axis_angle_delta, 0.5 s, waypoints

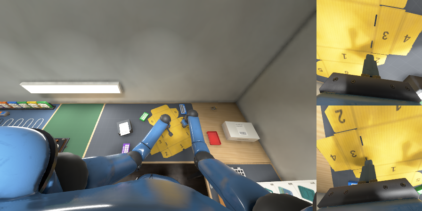R 585 -146 70, 11 7 -99, -56 83 0, 0. L 505 41 81, 10 7 -99, -52 85 1, 0. Base. Camera 105 12 925, 62 10 -78, 16 -99 0

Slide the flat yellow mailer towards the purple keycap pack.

right position: 0.0 0.0 0.0
left position: -0.4 -2.5 -1.1; rotation: -0.04 -0.15 0.99 3.1; gripper: 0.0
base: 0.0 0.0 0.0
